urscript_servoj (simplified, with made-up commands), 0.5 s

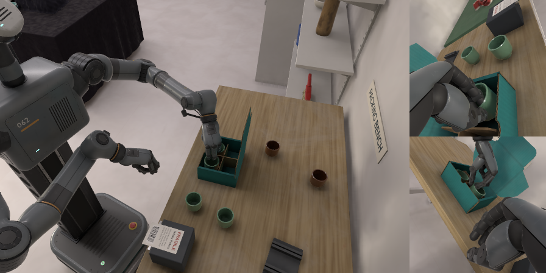R joints 68 36 -93 132 15 -73 83, 373 123 117, 13 7 -99, 75 64 15, 11, tips 16 33 124, 25 61 125, 6 61 124, -13 40 66. L joints 0 61 -4 115 79 -59 -27, 522 322 83, 9 -4 -100, -68 73 -9, 1, tips 17 -38 123, 24 -55 125, 6 -56 125, -14 -43 56. Torso joints 646. Base. Camera 871 -308 941, -35 60 -72, 86 50 0
right: servoj([1.1853, 0.6229, -1.6163, 2.3120, 0.2674, -1.2724, 1.4488])
right: rq_move(225)
right: set_thumb([0.016, 0.033, 0.124])
right: set_index([0.025, 0.061, 0.125])
right: set_middle([0.006, 0.061, 0.124])
right: set_ring([-0.013, 0.040, 0.066])
left: servoj([-0.0050, 1.0723, -0.0645, 2.0041, 1.3730, -1.0311, -0.4770])
left: rq_move(253)
left: set_thumb([0.017, -0.038, 0.123])
left: set_index([0.024, -0.055, 0.125])
left: set_middle([0.006, -0.056, 0.125])
left: set_ring([-0.014, -0.043, 0.056])
set_torso([0.646])
set_base([0.000, 0.000, 0.0000])

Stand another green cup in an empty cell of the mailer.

right: servoj([1.1854, 0.6227, -1.6159, 2.3097, 0.2688, -1.2704, 1.4479])
right: rq_move(223)
right: set_ring([-0.013, 0.041, 0.067])
left: servoj([-0.0083, 1.0396, -0.1096, 1.9639, 1.3437, -0.9915, -0.5149])
left: rq_move(255)
left: set_thumb([0.019, -0.056, 0.116])
left: set_index([0.023, -0.044, 0.121])
left: set_middle([0.006, -0.046, 0.120])
left: set_ring([-0.013, -0.043, 0.056])
set_base([0.000, 0.000, 0.0003])
